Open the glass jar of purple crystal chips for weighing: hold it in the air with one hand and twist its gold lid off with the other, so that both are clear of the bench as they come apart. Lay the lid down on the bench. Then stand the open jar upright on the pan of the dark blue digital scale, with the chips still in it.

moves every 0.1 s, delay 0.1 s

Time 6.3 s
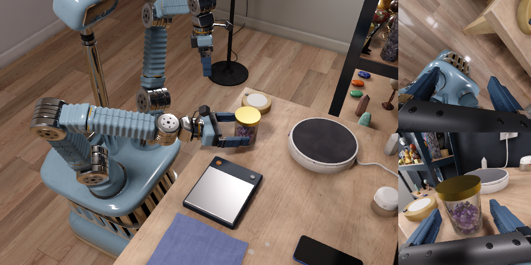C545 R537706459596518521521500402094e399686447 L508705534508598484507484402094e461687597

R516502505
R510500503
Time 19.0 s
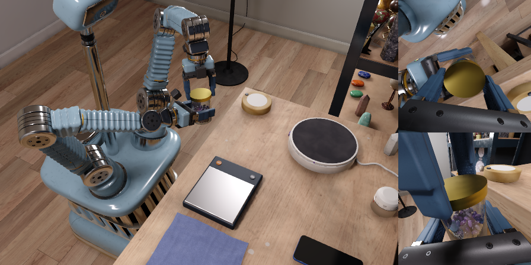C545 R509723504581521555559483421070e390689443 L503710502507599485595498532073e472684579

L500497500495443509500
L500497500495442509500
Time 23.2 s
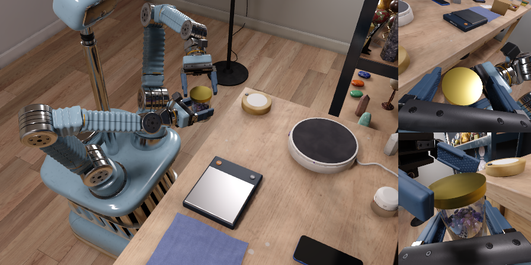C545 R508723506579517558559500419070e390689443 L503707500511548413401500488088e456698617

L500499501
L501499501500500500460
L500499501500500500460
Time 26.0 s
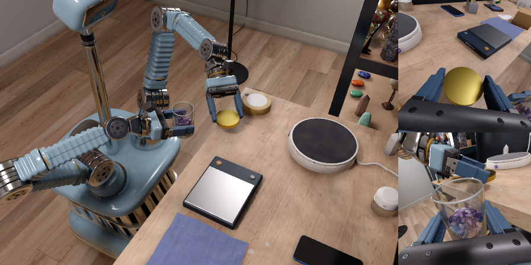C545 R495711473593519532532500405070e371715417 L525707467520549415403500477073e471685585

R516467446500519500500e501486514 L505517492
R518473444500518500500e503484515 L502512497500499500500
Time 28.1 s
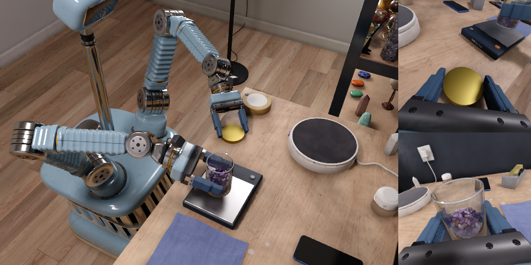C545 R519696403592521468467501406070e387694435 L529715462522548415403500475073e474685580

R500497502
hold
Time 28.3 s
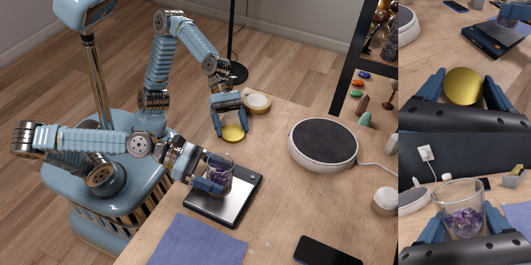C545 R520696403592521468467501406070e387694435 L529715462522548415403500475073e474685580

hold
L499499501500500500513
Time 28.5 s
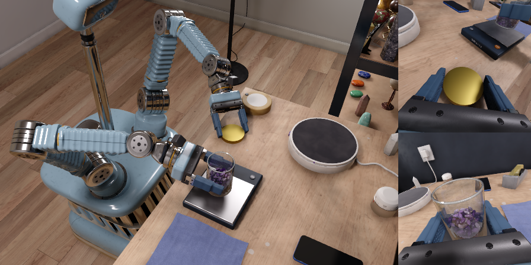C545 R520696403592521468467501406070e387694435 L529715462522548415403500475073e474685580

hold
hold
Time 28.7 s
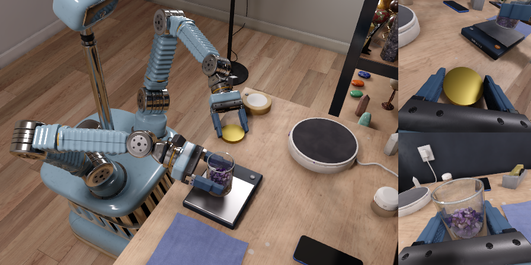C545 R520696403592521468467501406070e387694435 L529715462522548415403500475073e474685580

hold
R499498501
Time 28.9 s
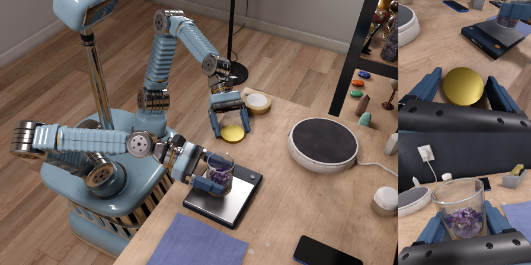C545 R520696403592521468467501406070e387694435 L528715462522548415403500475086e474685580

R499499501 L499495503
R499501501 L499491505
R499503501 L497485510
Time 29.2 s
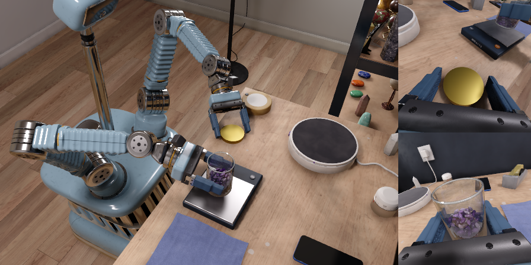C545 R520696403592521468467501406070e387694435 L528715462522548415403500475086e474685580

R499506502e499501499 L496480516500500500508
R499507502 L493478525
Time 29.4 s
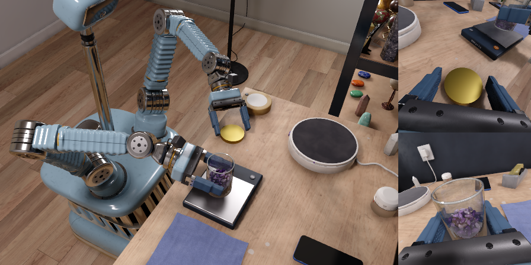C545 R520697403592521468467501406070e387694435 L528713463522548415403500475086e473685581

R499506501 L491479531
R499504501 L490481535
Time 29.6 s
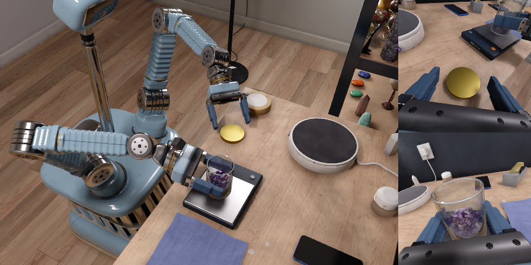C545 R520699403593520468467501406070e386694435 L527708467522548415403500475094e472685585

R499503501 L490482535
L492486529
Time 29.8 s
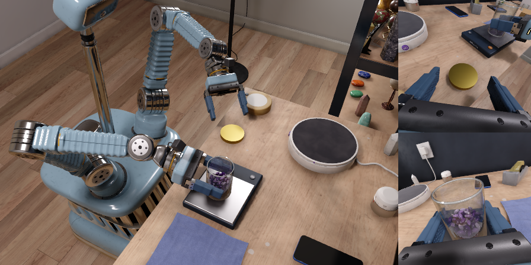C545 R520700403592520468467501406070e386694435 L525705474522548415403500475094e469686590

R500499501 L495490520
L497495510
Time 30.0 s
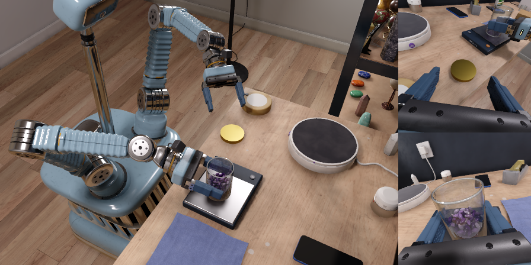C545 R520701403593520468467501406070e386694435 L524702480522548415403500475094e467688595

hold
hold
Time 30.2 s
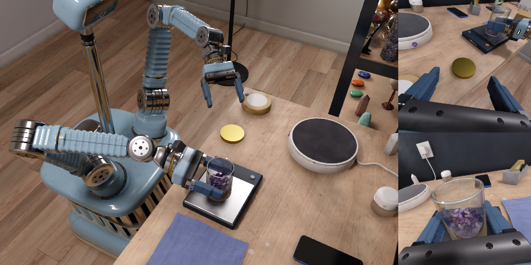C545 R520701403593520468467501406070e387694435 L523701482522548415403500475094e466688597

hold
R499500501500500500524
hold
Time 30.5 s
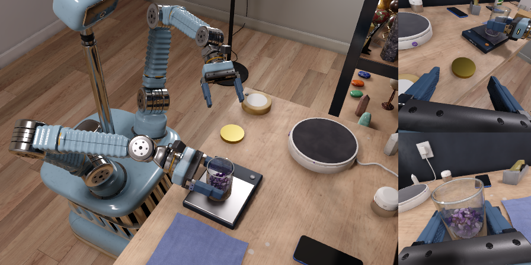C545 R520701403593520468467501406070e387694435 L523701482522548415403500475094e466688597

hold
R499498500
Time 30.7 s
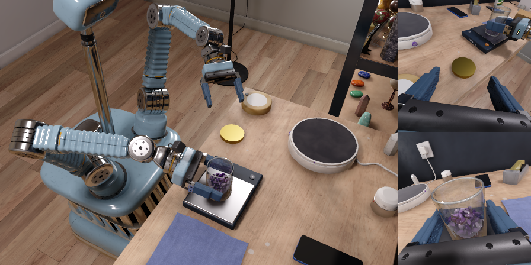C545 R520701403593520468467501405088e386694436 L523701482522548415403500475094e466688597

hold
hold
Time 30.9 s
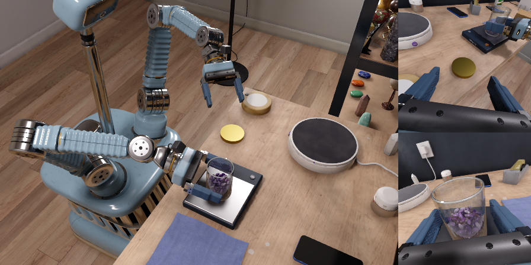C545 R520701403593520468467501405094e387694436 L523701482522548415403500475094e466688597

R497498502
R493497503
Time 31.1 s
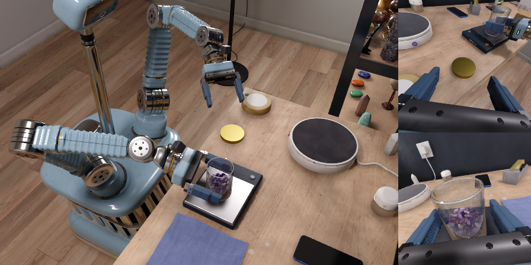C545 R520701403593520468467501406094e387694435 L523701482522548415403500475094e466688597

R486495505
R478494508
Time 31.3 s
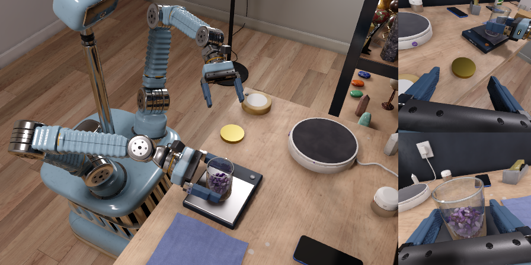C545 R519701404593520468467501406094e385694435 L523701482522548415403500475094e466688597

R472492510
R468489511
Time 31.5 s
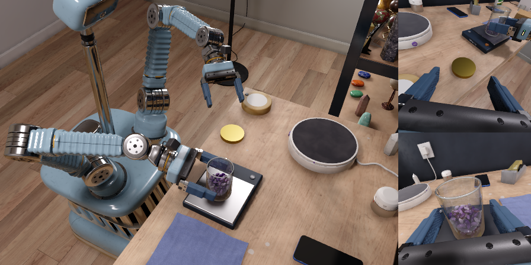C545 R515700405593520468467501406094e382697433 L523701482522548415403500475094e466688597

R467486512
R466484512
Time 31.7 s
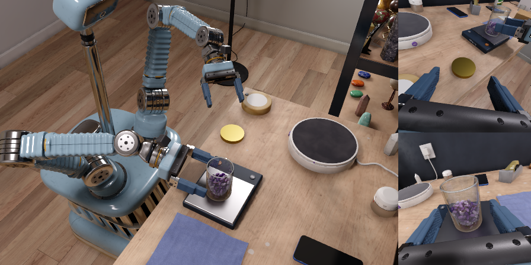C545 R509698407593520468467501406094e376700431 L523701482522548415403500475094e466688597

R471484511
R478487508
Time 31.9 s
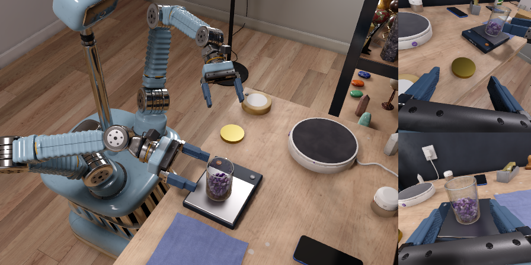C545 R503696409593520468467501406094e371704429 L523701482522548415403500475094e466688597

R487491506e494508494
hold
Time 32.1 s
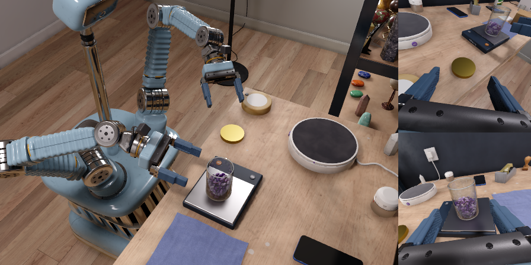C545 R498693411593520468467501406094e368707428 L523701482522548415403500475094e466688597

R498497502
hold
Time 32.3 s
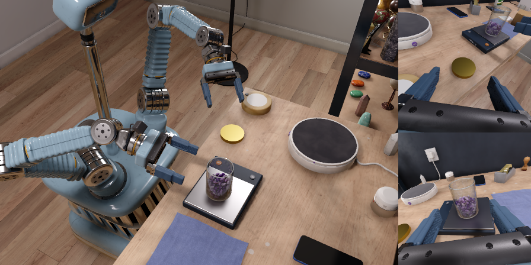C545 R496692411593520468467501406094e367708427 L523701482522548415403500475094e466688597

hold
hold
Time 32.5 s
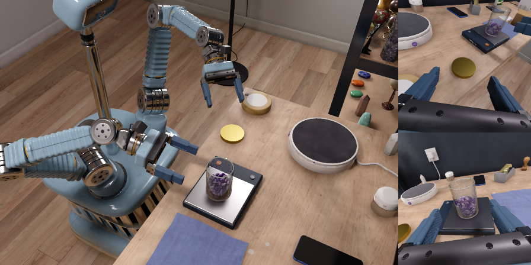C545 R496692411593520468467501406094e367708427 L523701482522548415403500475094e466688597

hold
hold
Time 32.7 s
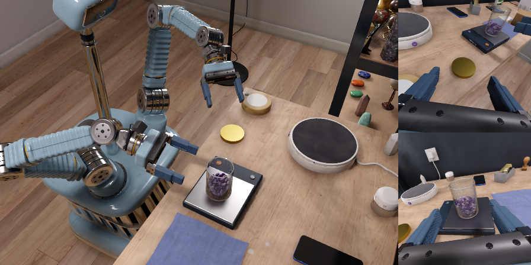C545 R496692411593520468467501406094e367708427 L523701482522548415403500475094e466688597

hold
hold
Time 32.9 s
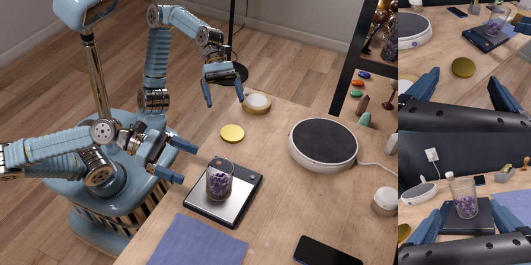C545 R496692411593520468467501406094e367708427 L523701482522548415403500475094e466688597

hold
hold
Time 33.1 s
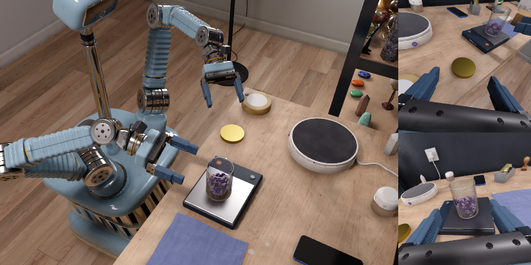C545 R496692411593520468467501406094e367708427 L523701482522548415403500475094e466688597

done
